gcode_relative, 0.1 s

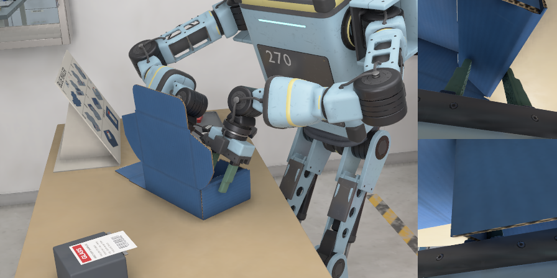R 501 -100 822, 51 1 -86, -1 100 0, 2. L 499 113 874, 38 -17 -91, -2 98 -19, 50. Base. Camera 1319 1111 1487, -59 -72 -36, -76 64 -5

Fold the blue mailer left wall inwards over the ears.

T1 G91 G1 X0.0 Y0.0 Z0.0 A0.0 B0.0 C0.0 S0.0
T2 G91 G1 X-0.5 Y2.2 Z-6.2 A2.7 B-0.1 C-0.4 S33.7
